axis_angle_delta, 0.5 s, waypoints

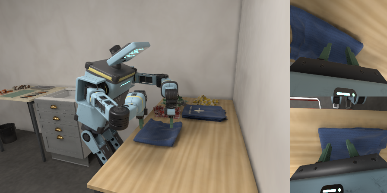R 310 -120 919, -1 6 -100, -23 97 6, 47. L 507 -81 927, 0 5 -100, 19 -98 -5, 46. Base. Camera 721 -1150 1448, -33 90 -29, 94 33 -5

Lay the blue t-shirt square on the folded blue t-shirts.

right position: -0.9 0.1 -0.6; rotation: 0.15 0.03 -0.99 12.9
left position: 0.1 -3.3 -1.0; rotation: 0.17 0.03 -0.98 10.9
base: 0.0 0.0 0.0
